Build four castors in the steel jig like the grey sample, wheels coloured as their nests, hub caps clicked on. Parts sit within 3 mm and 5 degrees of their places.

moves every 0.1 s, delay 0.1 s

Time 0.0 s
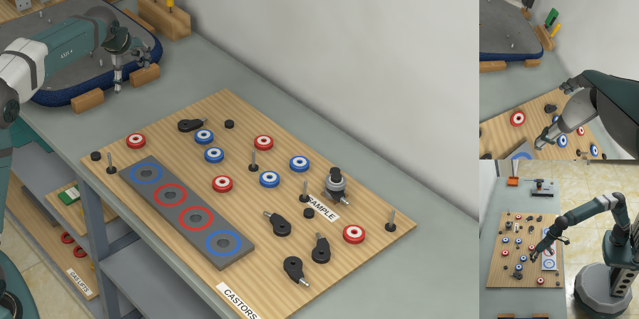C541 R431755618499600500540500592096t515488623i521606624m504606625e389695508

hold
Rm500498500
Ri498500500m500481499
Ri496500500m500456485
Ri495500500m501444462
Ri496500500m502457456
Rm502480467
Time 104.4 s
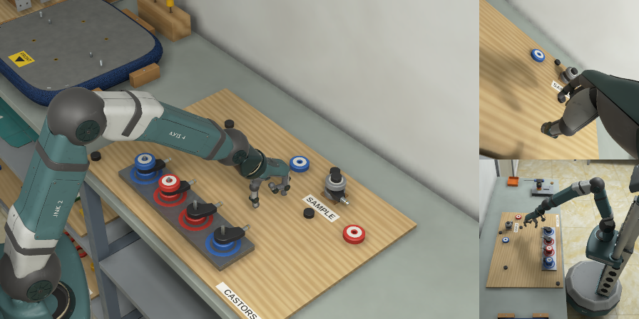C541 R516795554499600500586500551040t515509624i515584625m506543574e430694499

R554508483500507499500
R554508483500507499500
R553508482500507499500
R552508483500506499500
R548508485500505499500
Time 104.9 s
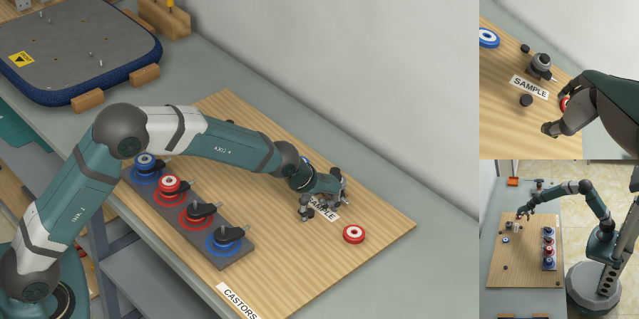C541 R544799546499600500592501539040t515509624i515584625m506543574e448704501

R537507488500504499500
R526506491
R513503495500501499500
R505501498
hold
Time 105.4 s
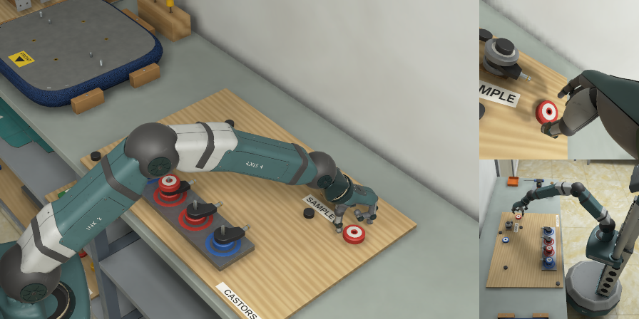C541 R561802541500600500594500534040t515509624i515584625m506543574e459714501

hold
R500506499
R499511499
R499514499
R500513500t500505500i500495500
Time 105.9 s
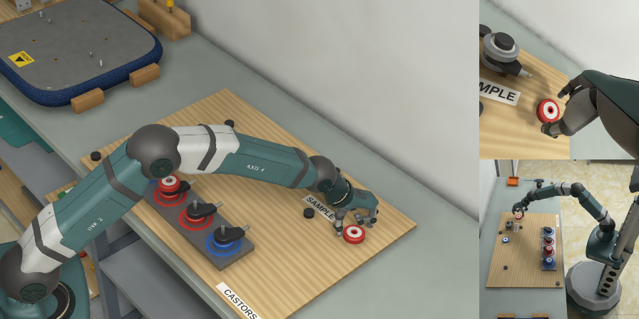C541 R561805541500600500594500534040t515509624i515584625m506543574e459715501

R500509500
R500506500i500495500
Rt500504500i500495500
Ri500495500
Rt500503500i500495500
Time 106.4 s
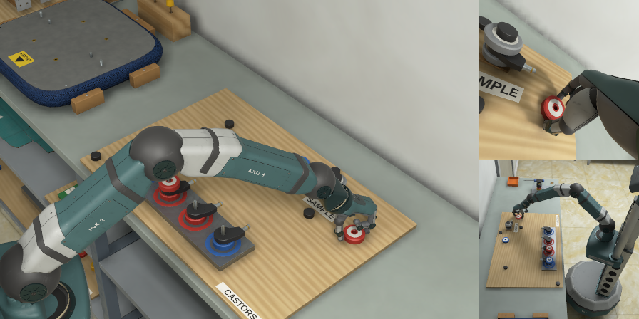C541 R561809541500600500594500534030t515515624i515577625m506543574e460716502

R500500500t500504500i500495500
Rt500499500i500499500
R499499500t501507499i501493499m500500499
R493494501t501515497i501486497m500500497
R485490502500499500500t501521496i502481495
R471487504500498500500m500500497
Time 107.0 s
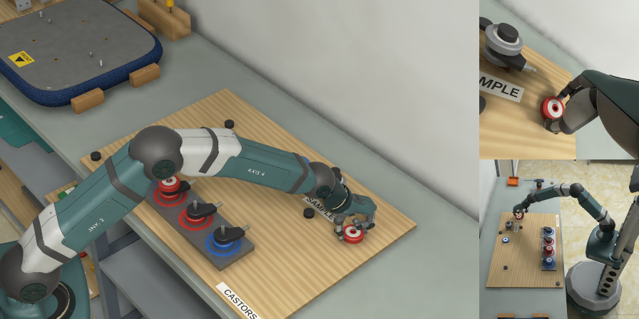C541 R559807541500600500594500534026t515518624i515574625m506543572e458714501

R459487505500497500500t501520496i502480495m500500497
R451486506500496500500m500500497
R449487507500495501500m500500497
R449487507500495501500i503481496m500500497
R448487507500495501500
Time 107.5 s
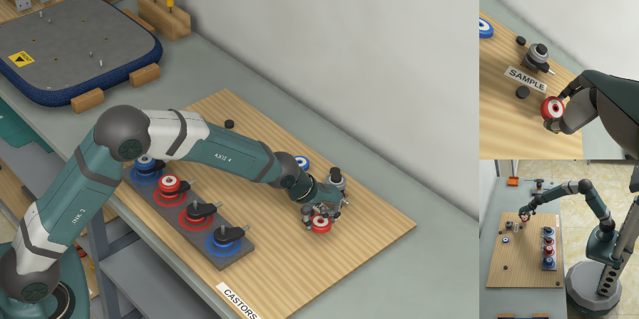C541 R537801544501600500592499540026t515518624i514573625m506543568e441699499

R448487508500494501500m500500497
R448487508500494501500
R448487508500494501500
R448487508500493501500m500501498
R447487508500492501500
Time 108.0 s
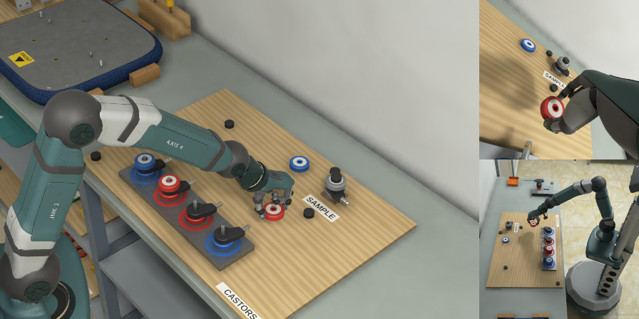C541 R513795546501600500588499548026t515518624i515573625m506543565e426691495

R447488508500492501500
R447488508500492501500
R448488509500491501500
R450491509500491501500
R455495508500492501500
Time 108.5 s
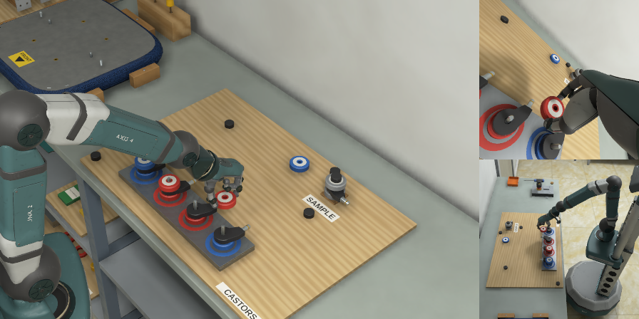C541 R486788549501600500580499560026t515518624i515573625m506544563e406686486

R467502506500494501500
R480507505500496501500
R490507504
hold
hold
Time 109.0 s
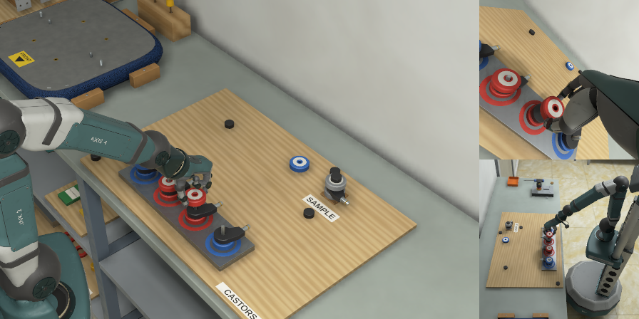C541 R471789551500600500574500567026t515518624i515573625m506544563e399685481

hold
R500502501
R501504501
R501507501
R501509500
